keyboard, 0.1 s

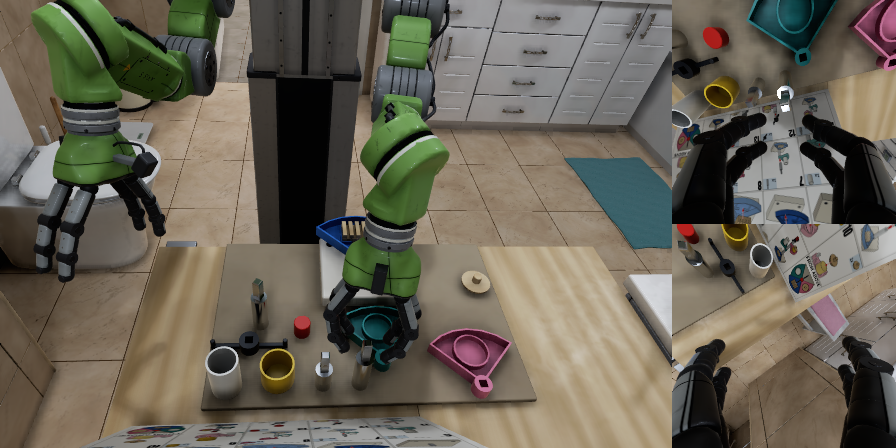R -271 445 414, -3 94 -34, -42 -32 -85, 126, tips 18 -74 147, 18 74 147, -18 74 147, -18 -74 147. L 76 519 331, -7 95 -30, 97 0 -23, 39, tips 18 28 147, 18 -28 147, -18 -28 146, -18 28 147. Base. Camera 1497, 5 68 73, 100 -7 0

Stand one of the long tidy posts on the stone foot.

L> d1 f10 w1
